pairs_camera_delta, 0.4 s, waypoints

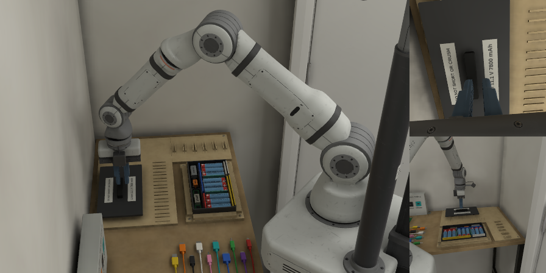R -230 119 1677, 0 83 57, 100 -5 8, 13. Base. Camera 1102, 0 -83 -56

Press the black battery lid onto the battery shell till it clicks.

position x=-10 y=+2 z=+5 rotation rx=+0.0 ry=-0.1 rz=+0.3 | base forward=+0 left=+0 turn_left=+0.0
